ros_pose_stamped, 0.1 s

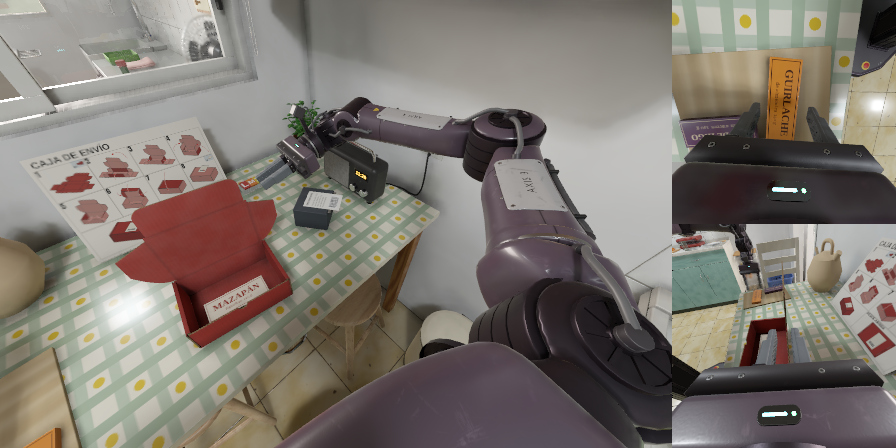R 600 -171 254, -2 95 -33, 100 2 -2, 20. L 404 423 79, 2 -26 -97, -100 -9 1, 67. Base. Camera 122 -45 592, 58 -39 -72, -56 -83 0
right_pose: {position: {x: 0.6003, y: -0.1706, z: 0.2541}, orientation: {x: -0.576, y: -0.576, z: -0.401, w: 0.420}}
right_gripper: {position: 0.0199}
left_pose: {position: {x: 0.4039, y: 0.4234, z: 0.0790}, orientation: {x: 0.730, y: -0.670, z: 0.095, w: 0.091}}
left_gripper: {position: 0.0672}
base: {forward: 0.0000, left: 0.0000, turn_left: 0.000}

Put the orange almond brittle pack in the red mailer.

right_pose: {position: {x: 0.6001, y: -0.1704, z: 0.2542}, orientation: {x: -0.576, y: -0.576, z: -0.401, w: 0.420}}
left_pose: {position: {x: 0.4042, y: 0.4230, z: 0.0672}, orientation: {x: 0.731, y: -0.670, z: 0.096, w: 0.092}}
base: {forward: -0.0001, left: 0.0000, turn_left: 0.000}
